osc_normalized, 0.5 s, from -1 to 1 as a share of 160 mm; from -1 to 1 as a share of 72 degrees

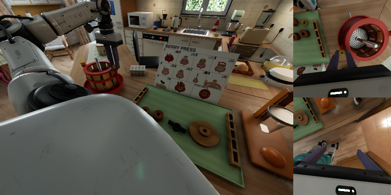R 330 -280 347, 0 0 -100, 0 -100 0, 128. L 251 630 196, 0 0 -100, -53 85 0, 27. Base. Head 58 44. Camera 114 70 470, 38 61 -70, 85 -53 0

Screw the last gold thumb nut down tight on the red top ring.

[0.000, 0.000, 0.000, 0.000, 0.000, 0.000, -1.00, 0.000, 0.000, 0.000, 0.000, 0.000, -0.016, 0.35, 0.000, 0.000, 0.000, 0.000, 0.000]
